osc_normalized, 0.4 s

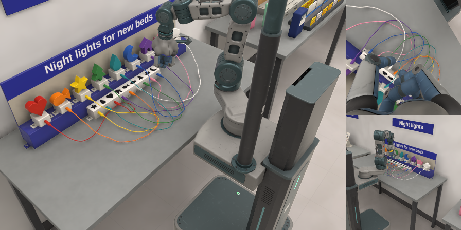R 455 20 213, 10 -1 -100, -3 100 -1, 17, tips 0 -39 158, -16 0 127, 0 -3 144, 22 0 96. Base. Camera -391 924 1056, 49 -56 -67, -75 -66 0

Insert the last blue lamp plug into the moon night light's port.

[-0.408, 0.044, 0.180, 0.017, 0.101, -0.027, 0.97, 0.000, 0.000, 0.000, 0.000, 0.000, 0.000, 0.000, 0.000, 0.000, 0.000, 0.000, 0.000, 0.000, 0.000, 0.000]
